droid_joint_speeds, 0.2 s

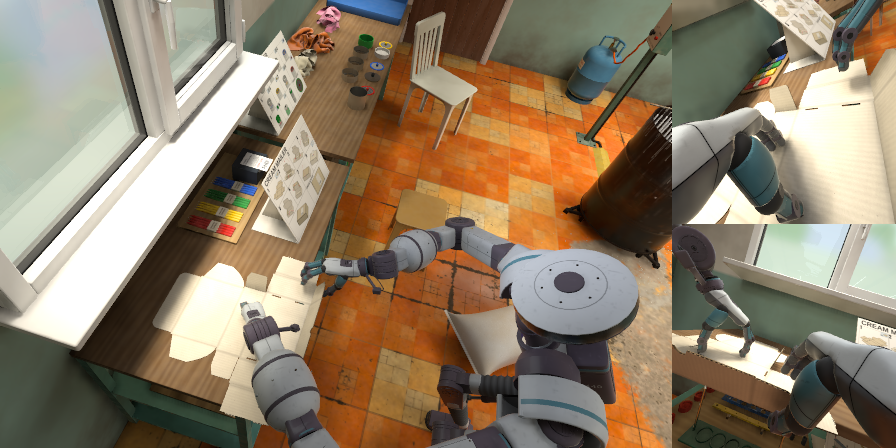R joints 65 49 -41 127 10 -55 65, 746 -128 49, 48 31 -82, 86 1 51, 68, tips 21 14 153, 30 102 155, 6 103 154. L joints 125 38 -98 86 91 -43 -2, 877 76 22, 0 -1 -100, -66 76 -1, 92, tips 21 -1 153, 30 -112 155, 5 -114 154. Torso joints 268. Base. Camera 629 639 1328, 8 -64 -77, -95 -27 13

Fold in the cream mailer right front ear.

[0.30, -0.02, -0.06, -0.32, 0.52, 0.16, -0.16, 0.43, 0.000, 0.000, 0.000, 0.000, 0.000, 0.000, 0.000, 0.000, 0.000, -0.01, 0.00, 0.00, -0.01, 0.01, 0.00, -0.01, 0.24, 0.002, 0.006, 0.002, 0.000, -0.006, 0.000, 0.000, 0.000, 0.000, 0.002, 0.000, 0.000, 0.00]
